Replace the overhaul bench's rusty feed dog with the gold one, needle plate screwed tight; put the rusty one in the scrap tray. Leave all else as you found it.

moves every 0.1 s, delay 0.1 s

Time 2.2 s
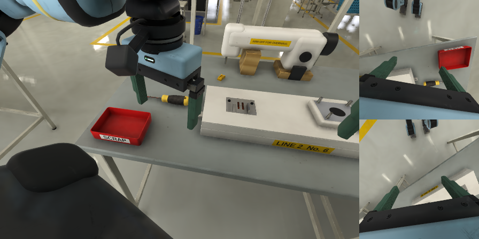C545 R560541273500600499418500558110e606503214 L493558310501600500419501558110e419516330 E535545

hold
B501499502
B505495506
B511491512
B517486518
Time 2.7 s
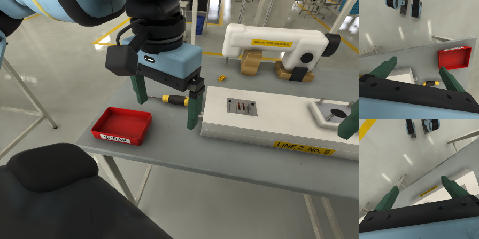C545 R560541273500600499418501558110e606503213 L493558310501600500419501559110e420516330 E535545

B522481524
B526478529
B530475534
B534472538
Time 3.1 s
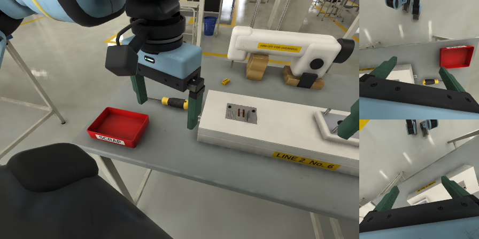C545 R560541273500600499418500558110e604503212 L493558310501600500419501559110e419516331 E535545

B537469541
B539467544
B541466546
B543465547
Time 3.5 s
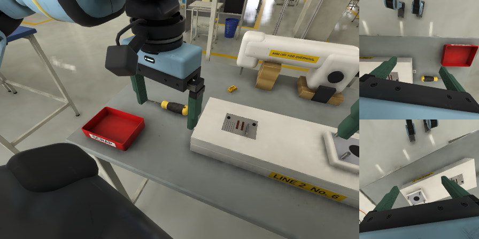C545 R560541273500600499418500558110e603503211 L493558310501600500419501559110e418516331 E535545

B544465548
B543465547
B541466546
B539468544
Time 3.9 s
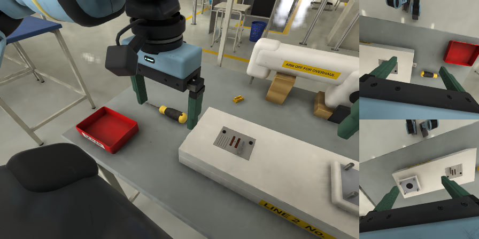C545 R560541273500600499418500558110e603503211 L493558310501600500419501558110e418516330 E535545

B537470541
B534472537
B530474534
B526478529
